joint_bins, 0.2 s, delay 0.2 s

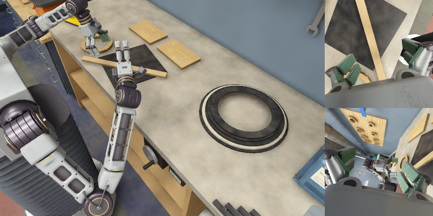R joints 9 41 6 135 -77 42 62, 492 -143 258, 46 87 16, 3 17 -99, 112. L joints 72 44 -50 116 -94 101 11, 510 110 136, 18 -27 -94, -83 -56 0, 112. Torso joints 343. Camera 109 -891 861, 41 51 -76, 78 -63 0

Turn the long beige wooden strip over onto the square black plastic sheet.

done
